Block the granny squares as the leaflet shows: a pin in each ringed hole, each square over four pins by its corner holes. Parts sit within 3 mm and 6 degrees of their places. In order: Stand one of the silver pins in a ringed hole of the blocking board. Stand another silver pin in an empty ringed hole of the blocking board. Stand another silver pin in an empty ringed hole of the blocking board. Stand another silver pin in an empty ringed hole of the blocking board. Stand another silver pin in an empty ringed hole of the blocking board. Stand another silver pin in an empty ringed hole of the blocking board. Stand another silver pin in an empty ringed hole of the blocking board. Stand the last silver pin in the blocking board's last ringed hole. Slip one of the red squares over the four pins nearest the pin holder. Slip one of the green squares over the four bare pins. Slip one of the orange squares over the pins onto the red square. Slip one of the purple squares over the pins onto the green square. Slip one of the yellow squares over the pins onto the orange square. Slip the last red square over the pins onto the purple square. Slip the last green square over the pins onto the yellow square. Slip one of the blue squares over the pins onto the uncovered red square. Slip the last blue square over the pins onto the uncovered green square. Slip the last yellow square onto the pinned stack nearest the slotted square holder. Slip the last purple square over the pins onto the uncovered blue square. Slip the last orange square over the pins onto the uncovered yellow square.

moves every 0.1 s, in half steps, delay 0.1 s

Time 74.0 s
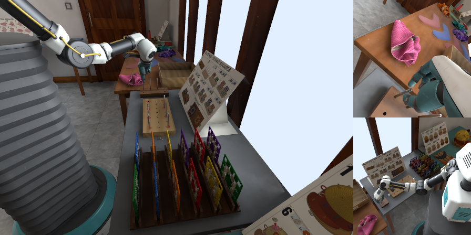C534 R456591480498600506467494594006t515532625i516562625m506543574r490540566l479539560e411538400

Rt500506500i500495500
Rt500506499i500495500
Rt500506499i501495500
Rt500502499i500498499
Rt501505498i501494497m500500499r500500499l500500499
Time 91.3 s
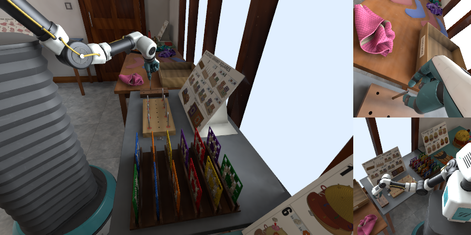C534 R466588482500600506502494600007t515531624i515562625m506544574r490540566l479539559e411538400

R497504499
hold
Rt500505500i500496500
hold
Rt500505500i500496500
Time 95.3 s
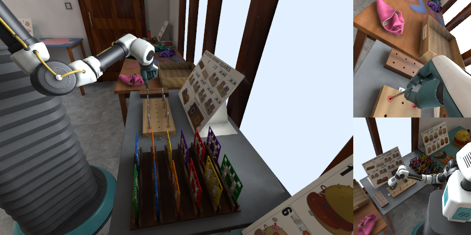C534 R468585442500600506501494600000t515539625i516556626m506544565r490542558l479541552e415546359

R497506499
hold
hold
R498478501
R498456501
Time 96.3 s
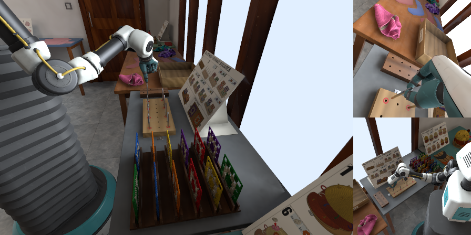C534 R467576442500600507502493600000t515539625i516556626m506544565r490542558l479541552e417545358

hold
hold
hold
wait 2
Rt502507498r500501499
R498498501
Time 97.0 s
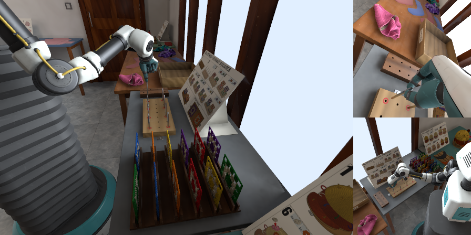C534 R468576442500600507502493600000t515539625i516556626m506544565r490542558l479541552e417545358

hold
hold
R497516502
R497536502
R497544499
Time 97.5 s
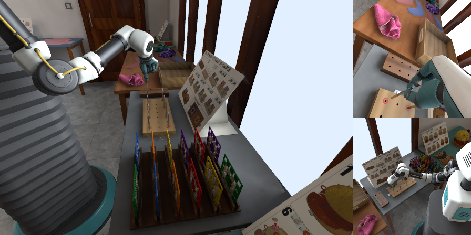C534 R468577442500600507501493600000t515539625i516556626m506544565r490542557l479541552e417545358

R497538499
R497526499
R498516501
R498506501
hold
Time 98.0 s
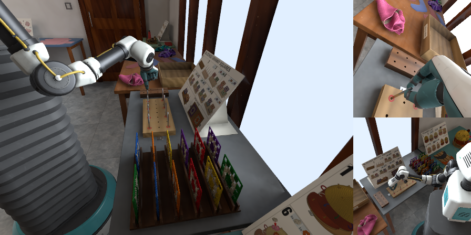C534 R468587442500600506502494600000t515539625i516556626m506544565r490542557l479541552e414546359

hold
hold
R497506499
R498516501
R498520501
R498516501t501505498i501495498
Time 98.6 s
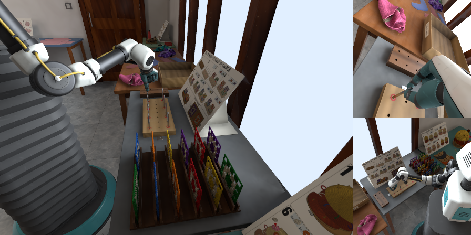C534 R468589442500600507502493600000t515539625i516556626m506544565r490542557l479541552e413547359

R497510499t500502499i500498499
Rt500499500i500501500
Rt500497500i499503500
Rt500495500i499505500
Rt500493500i499507500m500499503r500500503l500498502
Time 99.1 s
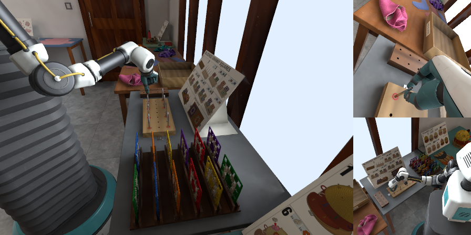C534 R467592442500600507501493600000t515537625i516557625m506544565r490542557l479541552e413547360

Rt500495500i499504500m500499505r500500504l501498503
Ri500502500r500499503l500499505
R498496501r500497504l500500504
Rm500500502r500498504l500500503
Rm500500502r500499504
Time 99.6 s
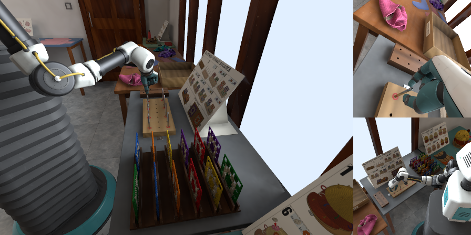C534 R467592442500600507502493600007t515531624i516563625m506543570r490540563l478539558e413547360

Rm500500502l500500502
Rm500500502
R498494501m500500502
R498480501m500500502
R500464500m500501502
R500452500
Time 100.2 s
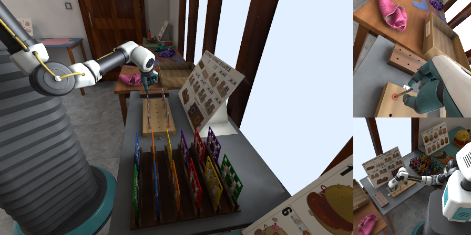C534 R467590442500600506502494600007t515531624i516563625m507543573r490540566l478539560e413547360

R497448499
R496454500
R498466501
R498482501
hold
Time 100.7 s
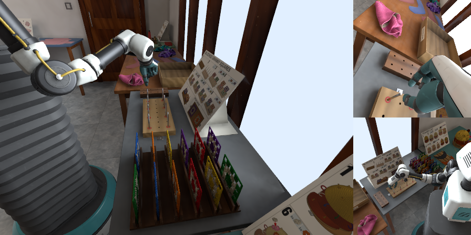C534 R468580442500600507502493600007t515531624i516563625m507544575r490540566l478539560e416546358

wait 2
Rt500496501i500506502m499500504
Rt500483503i499520503m499502520
Rt500468501i505533500m498523541
Rt500464497i506532497m500555543
Rt500474496i506523496m501552527
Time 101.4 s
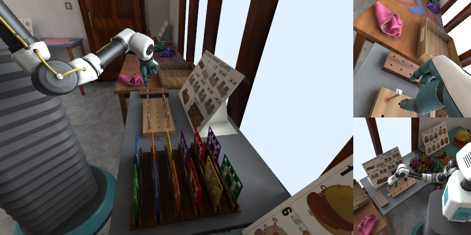C534 R468579442500600506502494600025t515520627i515577628m506544589r490540566l478539560e416545358

Ri505511497m502537507
Rm501516500
hold
hold
hold
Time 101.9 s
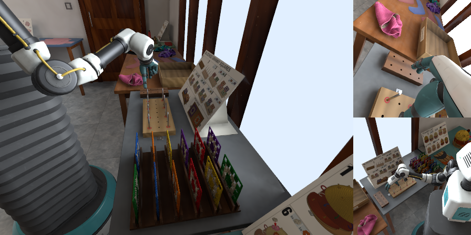C534 R468579442500600507502493600096t515488623i524606624m506606625r490540566l478539560e416545358

B497498502
B491495505
B483492509
B476488512
B470485515
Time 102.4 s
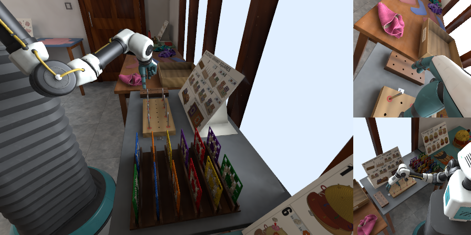C534 R466580441500600506500494600096t515488623i524606624m506606625r490540566l478539560e416545355

B465482519
B461479521
B458477523
B454476525
B452475526
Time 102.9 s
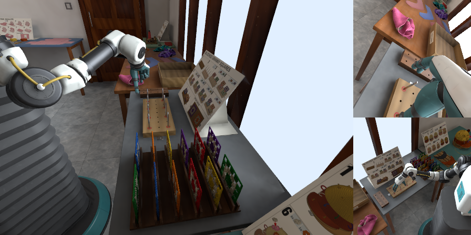C534 R459579426499600506492494600096t515488623i524606624m506606625r490540566l478539560e415545339

B451474526
B452474525
B454476524
B456477524
B459479522
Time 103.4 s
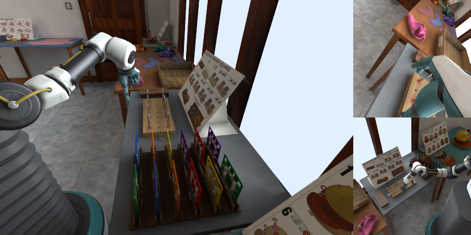C534 R451579408499600507483493598096t515488623i524606624m506606625r490540566l478539560e415545319

B464481519
B469484516
B475487514
B482490510
B488494507
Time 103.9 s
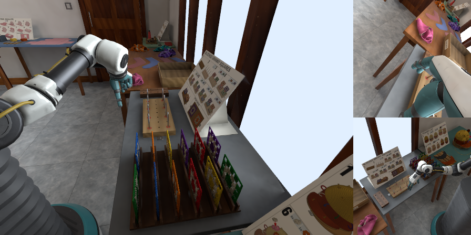C534 R446579396498600507477493597096t515488623i524606624m506606625r490540566l478539560e417546304

hold
hold
hold
hold
hold
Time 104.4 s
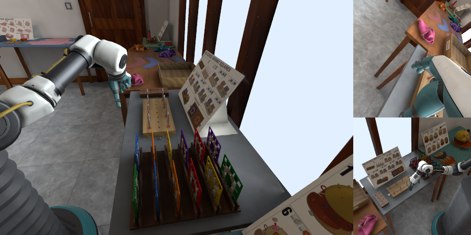C534 R446579396498600506476494597096t515488623i524606624m506606625r490540566l478539560e417546302

hold
hold
hold
hold
R515494489498510497500t500505501i500492502m500494500
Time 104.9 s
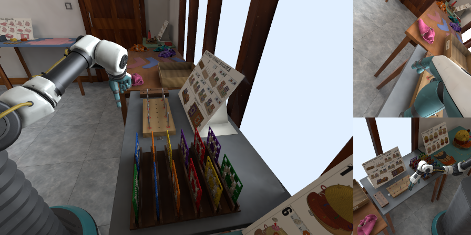C534 R446579396498600506477493597096t515488623i524606624m506606625r490540566l478539560e417545301

R534490478498520492500t500511502i500483502m500488500
R553488467496530489500t500515501m500488500
R562488460495536487500t500512500i500489500m500488500
R570490458494540485500t500509500i500490500m500488500
R574490456493544483500t500511500i500490500m500488500
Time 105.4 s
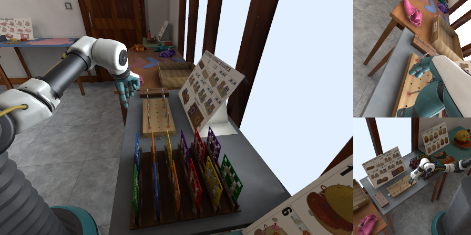C534 R458577388507600502499498600069t515505625i524587626m506590625r490540566l478539560e420544295

R575492457492548482500t500512500i500490500m500488500
R575492457494550481500t500510500i500488500m500488500
R575496457492550482500t500509500i500487500m500488500
R576498456492550482500t500510500i500493500m500488500
R577498458492550482500t500510500i500494500m500495500
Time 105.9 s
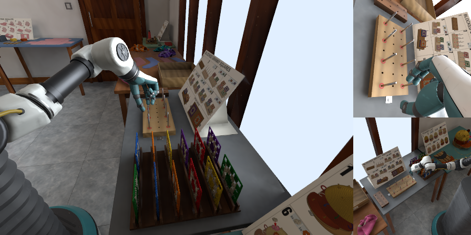C534 R479576376520597490541501591035t515520625i524569626m506570626r490540566l478539560e423542289

R576498456492550482500t500501499i500497499
R576500456493550483500t501510497i499492498m500494498r500500499l501500499
R578500455493548483500t500503500i500499500m500498500r500500501l501500500
R577502454493546483500t501510498i499496499m500496498r500500499l500500499
R577502454494546485500t502517495i499492498m500493497r500500497l500500497
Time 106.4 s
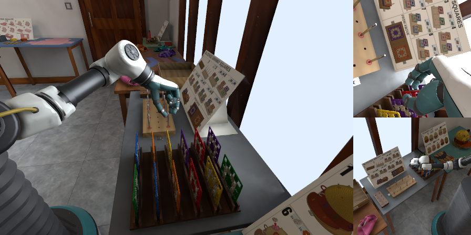C534 R497576365526593476573498568017t515530623i524562625m506563625r490540565l479539559e426541293

R574504453494546485500t500498501i500502501m500501501r500500501l500500501
R571502455494542485500i501505501l500500501
R560502461495538487500r500500502
R553502467496532489500i500502500
R537502476498526492500
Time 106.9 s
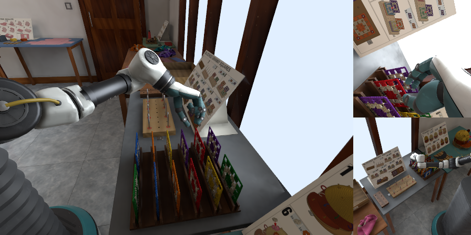C534 R518578352524589461594489534019t515530624i524564625m506564625r491540566l479539559e430538301

R522500483499518494500
R507498492498510497500
hold
R497496499
hold
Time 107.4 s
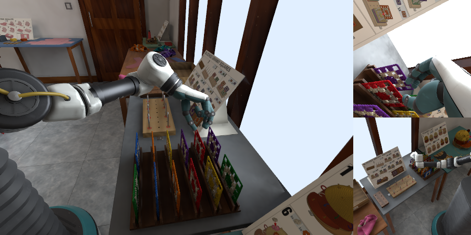C534 R522578349523587457596487523019t515529625i524564625m506564625r491540566l479539559e432536306

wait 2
R502508487502502499500
R504520475501504497500
R503530477
R499532491t500502500m500499500
R497530499t500506499i500498500m500497499
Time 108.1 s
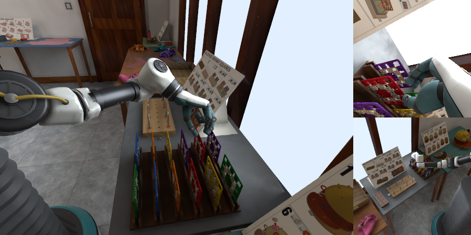C534 R523583346523587456597486522019t515529625i524564625m506564625r491540566l479539559e432536305

R496526500t500506500i500496500m500495500
R496514500t500505500i500496500m500495500
R497502499t500503500i500495500m500495500
Rt500504500i500495500m500495500
Rt500504500i500495500m500495500
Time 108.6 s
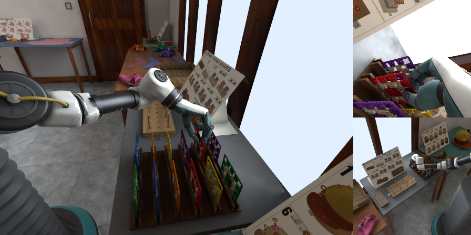C534 R523588346523587456597486522009t515536624i524560625m506559625r491540566l479539559e430537307

Rt500499500i500495500m500499500
Ri500495500
Rt500506498i500499499m500497498
Rt501513496i499498498m500495497r500501498l500500499
Rt501518494i499496497m500493497r500500497l501500497
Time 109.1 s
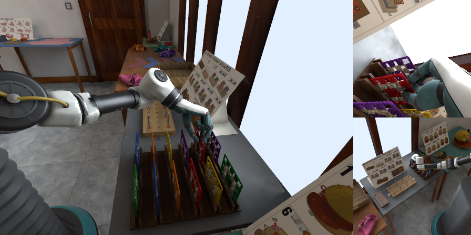C534 R523588346523587456597485522004t515536625i524554626m506555625r491540566l479539559e430537306

R497492499i498494498
R497470499t501515495m499492497r500500497l501501497
R498448501498498501500t501514495r500500497
R493438508488486500500l500500498
R485446522477472497500m499492496r499500497l500500498
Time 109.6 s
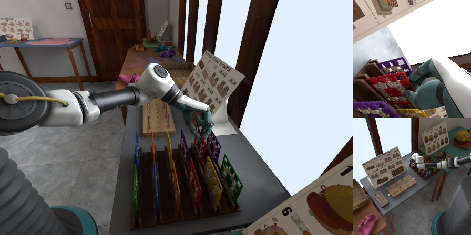C534 R523583346523587456596486522001t515539624i523555625m507555625r491540561l479540555e431537305

R474456543464458493500
R461466561455450494500i499493497r500501497l500501498
R451472576450446494500
R448474583449444495500
R445478585449446495500r499501499l500501498
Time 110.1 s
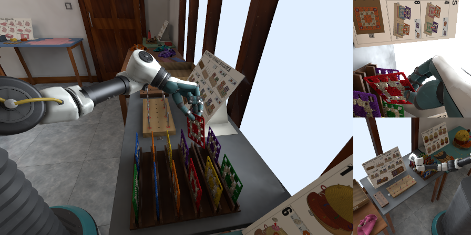C534 R517573357545569443581496559001t515539624i523555625m506554625r490541558l479541552e426540308

R440482585449446495500
R440484585449446495500
R438488584449446495500r500502499
R438492584449448495500
R436496581448448493500
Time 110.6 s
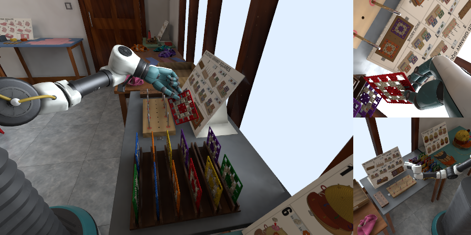C534 R504567380575540447545528585001t515539624i523555625m506554625r490542556l478542551e413543321

R436498581447446491500
R437502580447446491500
R438506577447448491500
R439508574448448490500
R440514572450446489500
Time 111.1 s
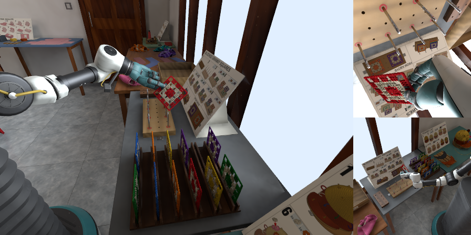C534 R489567402596514475510565575001t515539624i523555625m506554625r490543556l478542551e401543331

R443518570450446489500
R444524567449446488500
R448526562449446488500
R451534556450444489500
R458536552453444490500
